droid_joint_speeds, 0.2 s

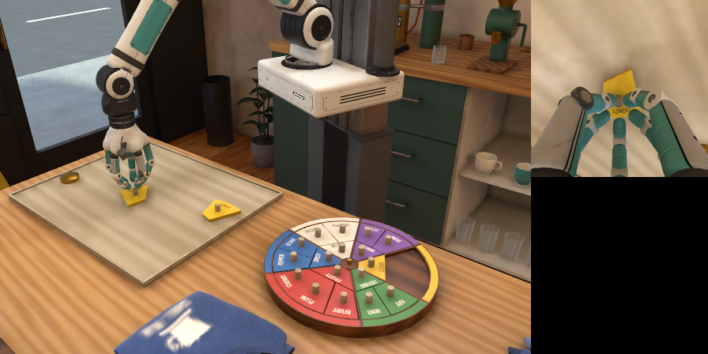R joints -7 42 99 0 39 77, 607 66 60, 0 0 -100, 33 -94 0, 24, tips 0 -20 146, 19 -6 147, 12 16 147, -12 16 147, -20 -7 147. Torso joints 758. Base. Camera 803 1179 637, -40 -79 -47, -88 47 -3

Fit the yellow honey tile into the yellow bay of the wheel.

[0.00, 0.13, -0.02, 0.00, -0.11, 0.00, 0.84, 0.000, 0.000, 0.000, 0.000, 0.000, 0.000, 0.000, 0.000, 0.000, 0.000, 0.000, 0.000, 0.000, 0.000, 0.000, 0.000, 0.000, 0.000, 0.00]
